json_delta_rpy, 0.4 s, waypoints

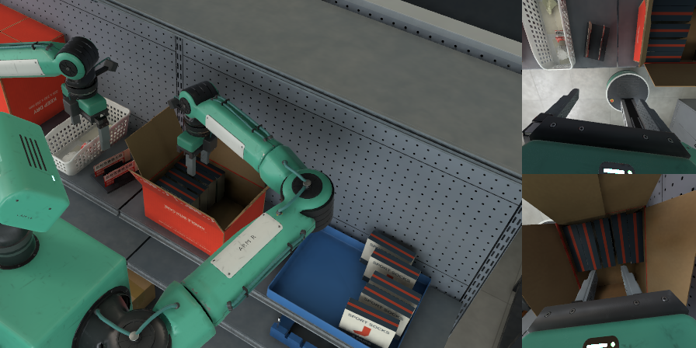R 582 16 187, 0 1 -100, 100 -2 0, 45. L 445 235 275, 0 0 -100, -20 -98 0, 110. Base. Camera -235 -583 1182, 63 32 -71, 53 -84 9

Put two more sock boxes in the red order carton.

{"right": {"position": {"x": -1.3, "y": -132.9, "z": 73.6}, "rotation": {"roll": -0.3, "pitch": 0.1, "yaw": 0.5}, "grip": 0.77}, "left": {"position": {"x": 0.2, "y": -0.7, "z": 0.2}, "rotation": {"roll": 0.1, "pitch": 0.0, "yaw": 0.0}}, "base": {"forward": 0.0, "left": -0.1, "turn_left": 0.0}}
